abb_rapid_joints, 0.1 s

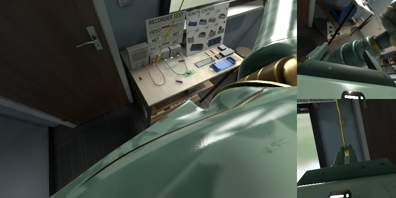R joints 107 64 -30 99 125 -130 66, 443 -421 1474, 87 11 -48, -12 99 0, 14. L joints -44 47 -6 96 150 -63 89, 135 265 772, 26 -88 -40, -81 -43 41, 110. Torso joints 370. Base. Camera 106 -38 1388, 39 -27 -88, -57 -82 0
T_ROB_R: MoveAbsJ [107.0,64.4,-29.7,98.8,125.3,-130.1,66.1], vmax, fine, tool0;
T_ROB_R: g_MoveTo 14.0;
T_ROB_L: MoveAbsJ [-43.9,47.1,-5.8,95.8,149.7,-62.8,88.6], vmax, fine, tool0;
T_ROB_L: g_MoveTo 110.0;
Set_torso [369.6];
Set_base [0.0,0.0,0.0];

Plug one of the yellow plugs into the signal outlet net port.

T_ROB_R: MoveAbsJ [107.1,64.2,-29.8,98.7,125.1,-130.1,66.2], vmax, fine, tool0;
T_ROB_R: g_MoveTo 0.4;
T_ROB_L: MoveAbsJ [-43.7,47.1,-5.9,95.6,149.8,-63.0,88.8], vmax, fine, tool0;
Set_base [-4.3,-5.0,0.2];
